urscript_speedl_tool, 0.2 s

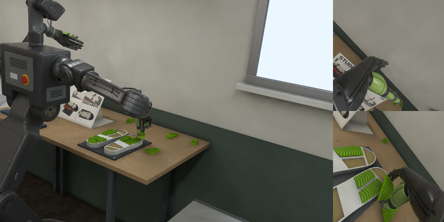R -73 669 1703, 1 100 0, 10 0 99, 72, tips 15 6 125, 23 96 125, 6 90 125, -10 43 56, -22 42 51. L -497 282 2135, 98 16 -15, -7 -43 -90, 96, tips 15 12 123, 21 -106 124, 4 -106 125, -13 -107 122, -28 -104 102. Base. Camera 1545, 3 30 95, 100 -9 0

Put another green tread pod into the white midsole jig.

speedl(in_tool([0.027, 0.057, 0.013, 0.00, -0.03, -1.22]), a=5) # right
rq_move(102) # right
set_thumb([0.000, 0.000, 0.000]) # right
set_index([0.000, 0.000, 0.000]) # right
set_middle([0.000, 0.000, 0.000]) # right
set_ring([0.000, 0.000, 0.000]) # right
set_little([0.000, 0.000, 0.000]) # right
speedl(in_tool([0.000, 0.000, 0.000, 0.00, 0.00, 0.00]), a=5) # left
rq_move(0) # left
set_thumb([0.000, 0.000, 0.000]) # left
set_index([0.000, 0.000, 0.000]) # left
set_middle([0.000, 0.000, 0.000]) # left
set_ring([0.000, 0.000, 0.000]) # left
set_little([0.000, 0.000, 0.000]) # left
set_base([0.000, 0.000, 0.00])
